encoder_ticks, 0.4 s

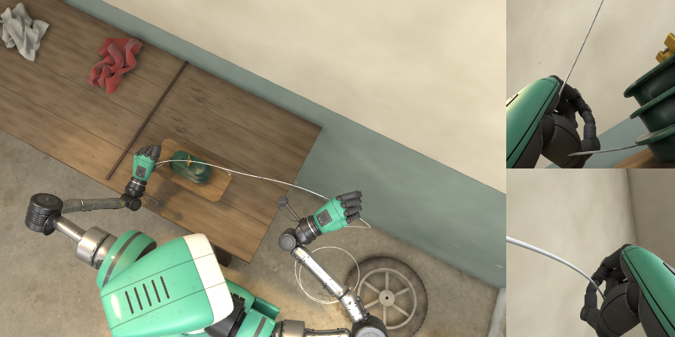R joints 121 66 -90 138 -5 -105 74, 472 -292 552, 78 -59 -20, 16 -13 98, 0, tips 17 40 106, 19 50 107, 6 45 63, -10 43 56, -22 42 51. L joints -14 88 -33 117 -78 -75 148, 460 390 140, 94 9 -32, -32 -3 -95, 0, tips 17 -41 106, 20 -50 107, 7 -45 63, -10 -43 56, -22 -42 51. Torso joints 256. Base. Camera -6 -181 1776, 32 14 -94, 46 -89 3
3424,2801,1022,3613,1986,856,2892,0,17,40,106,19,50,107,6,45,63,-10,43,56,-22,42,51,1891,3055,1676,3380,1164,1189,3729,0,17,-41,106,20,-50,107,7,-45,63,-10,-43,56,-22,-42,51,256,0,0,2048

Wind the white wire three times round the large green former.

3476,2872,1063,3669,2038,863,2841,0,18,47,102,21,44,104,6,44,63,-10,43,56,-21,41,51,2063,2990,1435,3428,995,1100,3684,0,21,-62,91,24,-31,92,7,-44,64,-11,-43,56,-22,-42,51,260,0,0,2048
